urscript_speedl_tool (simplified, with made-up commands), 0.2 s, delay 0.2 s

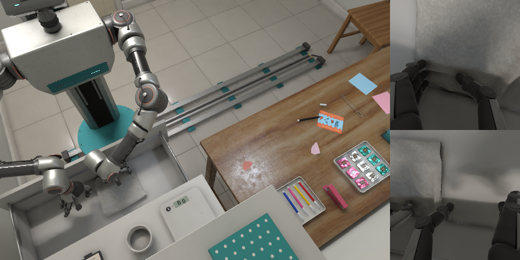R -480 1197 331, 11 99 4, -78 11 -61, 83, tips 0 -11 145, 23 100 132, 0 89 139, -23 99 132. L -365 1238 437, 8 99 7, -77 10 -63, 54, tips 0 10 143, 23 -62 146, 0 -62 147, -23 -63 147. Base. Camera 1857, 1 87 49, 100 -1 0

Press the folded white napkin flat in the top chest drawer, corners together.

right: speedl(in_tool([0.000, 0.000, 0.000, 0.00, 0.00, 0.00]), a=5)
right: rq_move(87)
right: set_thumb([0.000, 0.000, 0.000])
right: set_index([0.000, 0.000, 0.000])
right: set_middle([0.000, 0.000, 0.000])
right: set_ring([0.000, 0.000, 0.000])
left: speedl(in_tool([-0.001, -0.005, -0.051, 0.00, 0.00, 0.00]), a=5)
left: rq_move(139)
left: set_thumb([0.000, 0.000, 0.000])
left: set_index([0.000, 0.000, 0.000])
left: set_middle([0.000, 0.000, 0.000])
left: set_ring([0.000, 0.000, 0.000])
set_base([0.000, 0.000, 0.00])
